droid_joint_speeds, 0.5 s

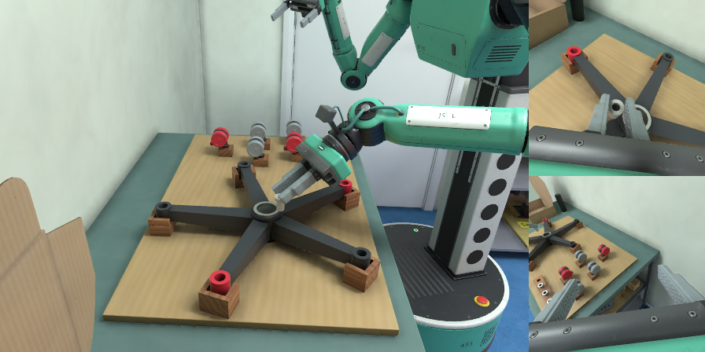R joints 12 29 22 140 -115 91 -9, 487 -300 343, 75 49 -46, 57 -82 6, 110. L joints 44 62 -60 104 17 -51 -111, 695 408 139, 82 12 -56, 15 -99 1, 21. Torso joints 665. Base. Camera 883 1048 537, -20 -85 -48, -97 23 1

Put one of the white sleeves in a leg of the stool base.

[0.00, 0.00, 0.00, 0.00, 0.00, 0.00, 0.00, 0.00, 0.22, -0.20, 0.03, -0.66, 0.15, 0.06, -0.16, 1.00, 0.000, 0.000, 0.000, 0.000]
